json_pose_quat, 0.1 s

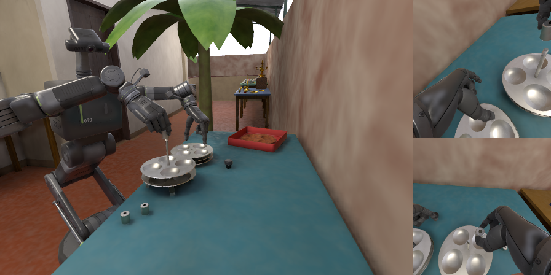R 613 -26 213, 2 42 -91, 100 -4 0, 8, tips 15 30 124, 15 62 125, 7 45 63, -10 42 56, -22 42 51. L 592 155 133, -1 -21 -98, -100 1 1, 56, tips 15 2 125, 15 -95 126, 6 -44 74, -10 -40 66, -21 -40 59. Base. Camera 1155 -502 407, -58 76 -30, 80 60 -3
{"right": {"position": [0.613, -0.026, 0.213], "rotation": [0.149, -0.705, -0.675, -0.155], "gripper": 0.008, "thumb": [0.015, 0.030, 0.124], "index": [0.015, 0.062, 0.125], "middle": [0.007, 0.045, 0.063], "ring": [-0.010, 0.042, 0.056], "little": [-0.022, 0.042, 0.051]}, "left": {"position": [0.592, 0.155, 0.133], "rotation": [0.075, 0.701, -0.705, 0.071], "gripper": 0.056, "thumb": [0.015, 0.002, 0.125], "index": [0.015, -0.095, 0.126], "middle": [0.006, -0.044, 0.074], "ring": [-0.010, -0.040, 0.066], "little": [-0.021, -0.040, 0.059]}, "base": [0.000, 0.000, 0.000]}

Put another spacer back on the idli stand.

{"right": {"position": [0.594, -0.007, 0.229], "rotation": [0.152, -0.693, -0.688, -0.152], "gripper": 0.000, "thumb": [0.016, 0.045, 0.119], "index": [0.018, 0.047, 0.120]}, "left": {"thumb": [0.015, 0.001, 0.125], "index": [0.015, -0.095, 0.125]}}
